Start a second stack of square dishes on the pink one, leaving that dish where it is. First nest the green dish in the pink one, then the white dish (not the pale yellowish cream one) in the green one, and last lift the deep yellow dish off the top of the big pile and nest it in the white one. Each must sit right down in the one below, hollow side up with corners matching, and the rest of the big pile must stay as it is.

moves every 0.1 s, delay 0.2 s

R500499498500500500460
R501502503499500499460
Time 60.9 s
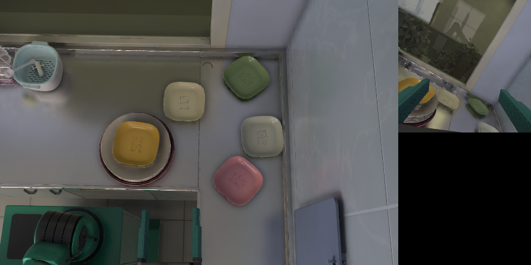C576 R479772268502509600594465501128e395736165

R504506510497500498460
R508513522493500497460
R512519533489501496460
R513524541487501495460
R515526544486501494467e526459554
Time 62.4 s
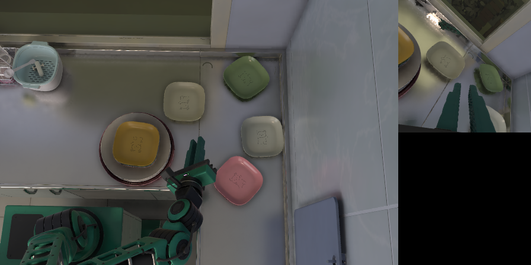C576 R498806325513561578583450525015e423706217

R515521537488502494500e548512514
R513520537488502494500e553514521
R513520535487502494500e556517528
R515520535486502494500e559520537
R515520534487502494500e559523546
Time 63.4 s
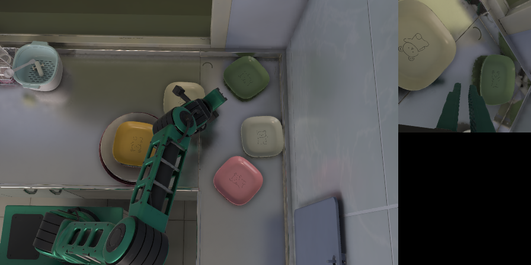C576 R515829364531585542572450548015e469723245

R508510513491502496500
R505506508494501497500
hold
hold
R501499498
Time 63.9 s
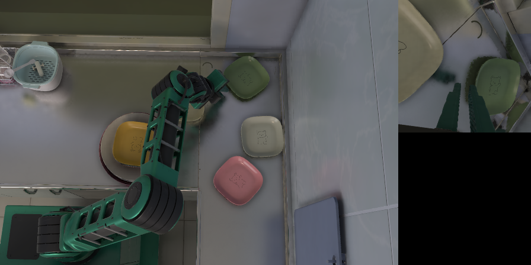C576 R518835371537588529570453554015e472727263

hold
hold
hold
R500498498
hold
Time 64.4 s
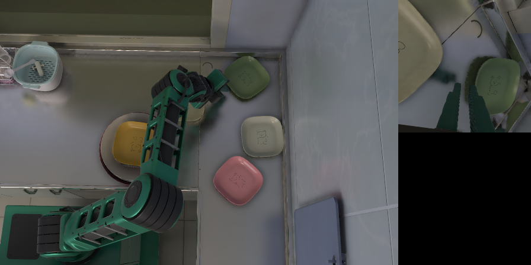C576 R519835371537588529570453554015e472727263

hold
hold
R504499500
R508499503
R512501506
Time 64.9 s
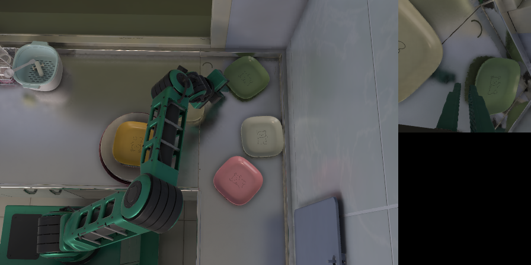C576 R519834371537588529570453554015e472727263

R513504507
R512506506
R509507504
R505505502
R503503501
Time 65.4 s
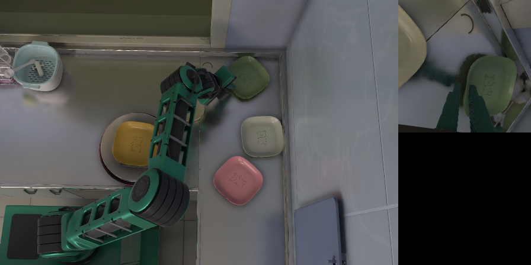C576 R525837375537588529570453554015e476731267

hold
hold
R500499498500499500485
hold
hold
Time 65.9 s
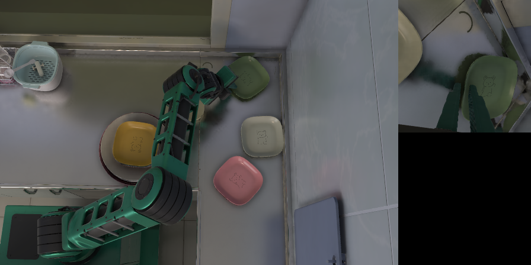C576 R526838375537588529570453554015e477732267

hold
hold
hold
hold
hold
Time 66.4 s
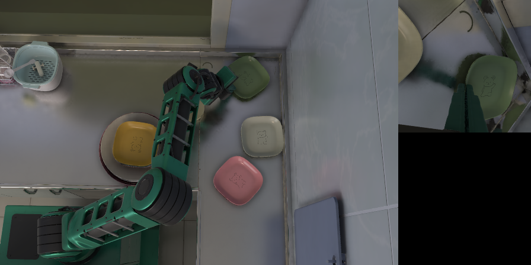C576 R526838375538588529569453554002e477732267

R499495498
R499489497
R500481495
R501475492
R500467485
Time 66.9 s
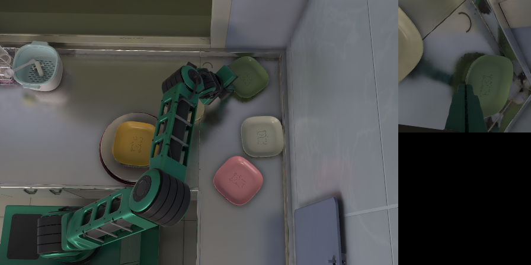C576 R526834374537588529569453555001e475730266

R498466476501499500500
R497473463501498499500e484484477
R497483453501498499500e483485470
R497491449501498499500e484488467
R497496447501497500500e486491466
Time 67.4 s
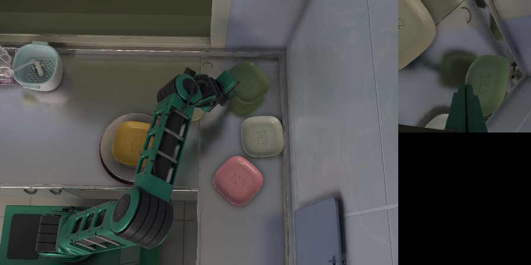C576 R524820360538588530568452556001e465720250

R496499446501497499500e485493466
R496500448501497499500e484494468
R495500446502497499500
R496500448502497500500
R496499445501497500500
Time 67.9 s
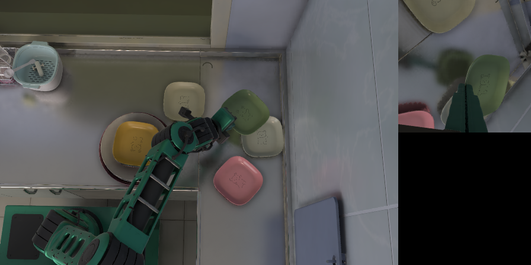C576 R522820333538586534563449558001e451714227

R496500447501497499500
R495500447501497499500
R495500447501497500500
R496501447501498500500
R496504449501498500500
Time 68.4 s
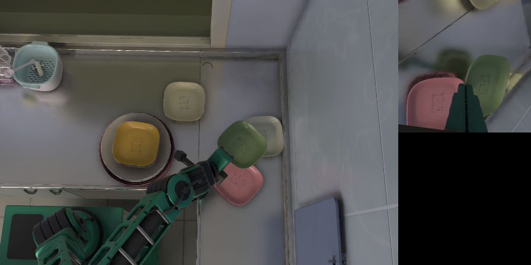C576 R520820305537585538559447561001e435714205

R496508455
R497511466500499500500
R498512478
R498511488
R499506496
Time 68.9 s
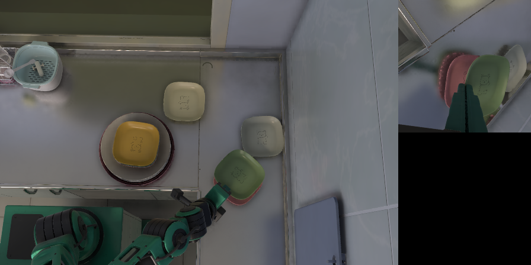C576 R518825285537584540558446561001e426718191

hold
hold
hold
R500504499
R500510499
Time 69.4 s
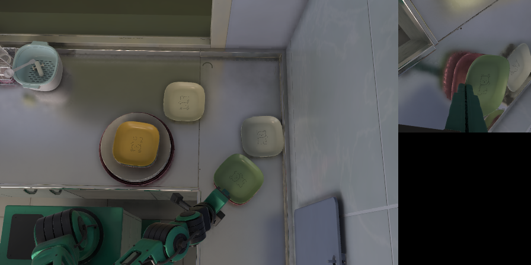C576 R518827284536584539558446562001e427719191

R500514499
R500515499
R500513499
R500511499
R500507498
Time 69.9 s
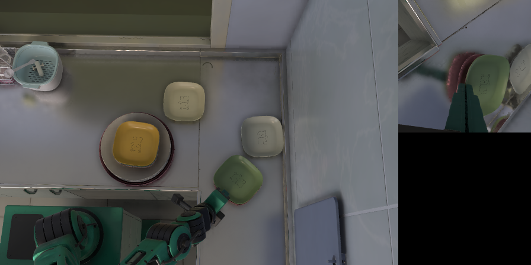C576 R518834284536584539558446562001e432721190

R499504498500500500514
R499502499
hold
hold
hold
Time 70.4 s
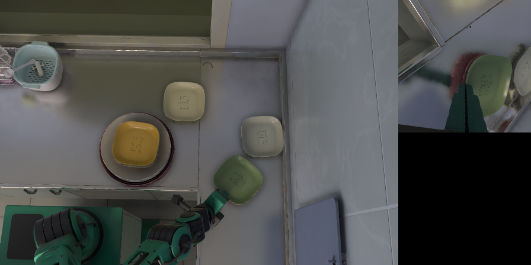C576 R518836284537584540557446561009e433722190

R500499499500500500500
hold
hold
R498492496
R496483495500501500500
R496473504500505501500
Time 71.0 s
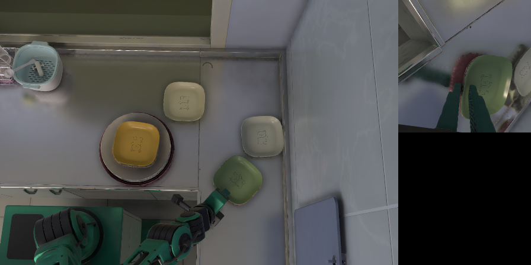C576 R518836284537584539557446561015e432721190

R498469518500510502500
R503477531499515502500
R508489538499517502500e525479561
R509497538499517502500e528483564
R509498532499517502500e523486564
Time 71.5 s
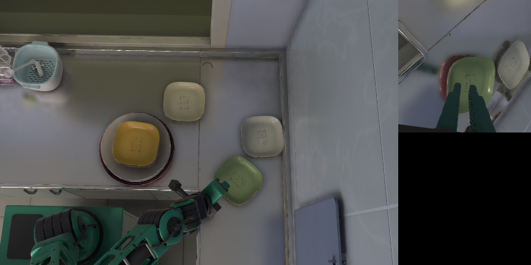C576 R518824293541585532568448551015e429712206

R507498529499516501500e528494555
R507497529499515501500e540505541
R507498529499515501500e551514535
R507499531499515501500e558520537
R507500531499515502500e560525542
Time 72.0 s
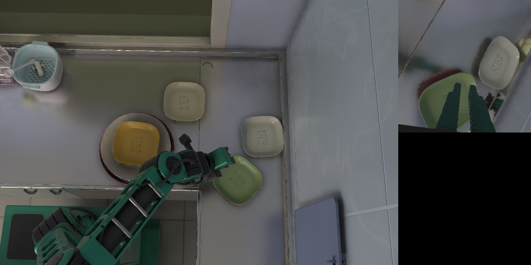C576 R522823311545587517582451529015e444710227

R508503531499514502500e554526550
R509507533499513501500e545524558
R508509526499510501500
R506509514499506500500
R504507504500503500500
